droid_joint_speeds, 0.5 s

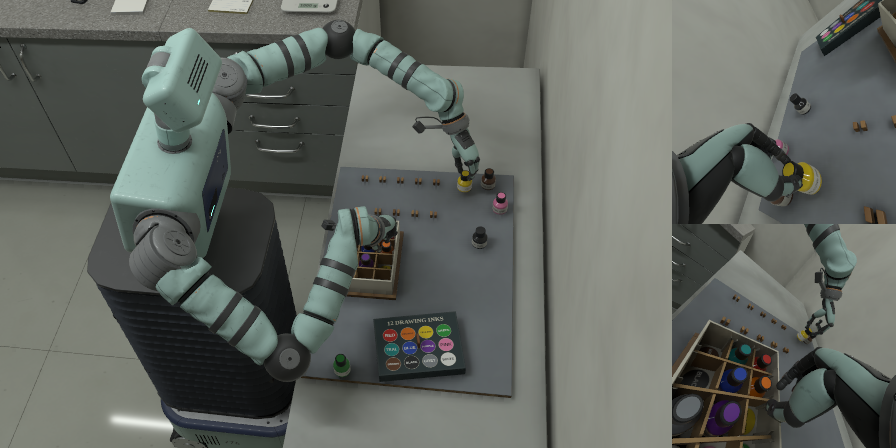R joints 56 33 -43 112 81 -91 40, 458 -2 101, 1 1 -100, 52 85 1, 7, tips 13 25 103, 14 53 104, 6 36 60. L joints 79 61 -78 74 119 -49 -11, 628 238 82, 0 0 -100, -70 71 0, 8, tips 13 -25 104, 13 -55 105, 5 -36 56. Torso joints 231. Base. Camera 623 -1014 1482, -16 60 -78, 99 15 -9

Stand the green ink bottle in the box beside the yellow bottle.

[-0.40, 0.58, 0.35, 0.45, 0.20, 0.05, -0.03, 0.80, -0.003, -0.030, 0.009, -0.004, 0.031, 0.009, 0.000, 0.000, 0.007, 0.25, 0.11, -0.06, 0.46, -0.11, -0.09, 0.41, 1.00, 0.000, 0.000, 0.000, 0.000, 0.000, 0.000, 0.000, -0.001, -0.005, -0.001, 0.000, 0.000, 0.000]
